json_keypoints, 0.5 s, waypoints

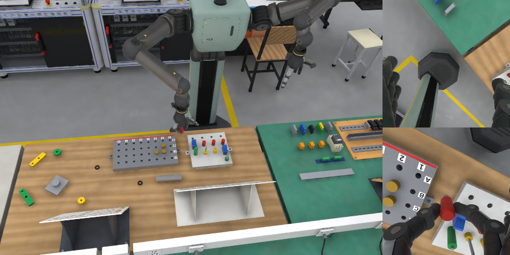R 503 -244 116, 0 1 -100, -50 87 0, 13, tips 0 -15 144, 23 88 139, 0 16 146, -23 90 139. L 404 329 354, 0 0 -100, 72 -69 0, 126, tips 0 76 145, 23 -74 147, 0 -74 147, -23 -74 147. Base. Camera 1535 -375 1379, -63 11 -77, 13 99 4
{"right": {"points": [503.1, -244.5, 235.9, 511.5, -258.1, 115.8, 495.0, -229.3, 116.0], "thumb": [0.0, -15.0, 144.1], "index": [23.0, 88.5, 139.3], "middle": [0.0, 15.9, 145.8], "ring": [-23.0, 89.6, 139.4]}, "left": {"points": [404.3, 329.1, 474.0, 457.1, 278.7, 353.9, 351.4, 379.5, 354.0], "thumb": [0.0, 75.7, 144.9], "index": [23.0, -74.1, 146.5], "middle": [0.0, -74.1, 146.5], "ring": [-23.0, -74.1, 146.5]}, "base": [0.0, 0.0, 0.000]}

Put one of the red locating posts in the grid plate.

{"right": {"points": [505.6, -370.9, 237.1, 510.8, -378.9, 117.1, 500.9, -361.5, 117.1], "thumb": [0.0, 5.5, 134.1], "index": [23.0, 77.6, 144.6], "middle": [0.0, -15.5, 129.0], "ring": [-23.0, 82.2, 143.6]}, "left": {"points": [404.3, 329.8, 473.9, 457.1, 278.3, 354.3, 352.2, 380.1, 353.6]}, "base": [0.0, -0.2, 0.000]}
